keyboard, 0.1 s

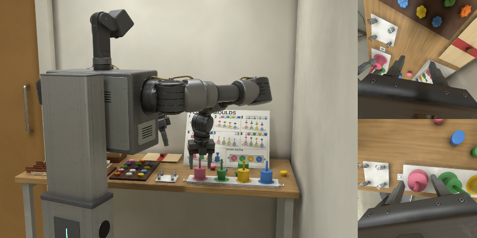R 90 503 1705, -3 97 25, 99 0 13, 68. L -65 432 1867, 25 97 1, -5 0 100, 63. Base. Camera 574, 0 17 99, 100 1 0

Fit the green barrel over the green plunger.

R> d3 r20 w2
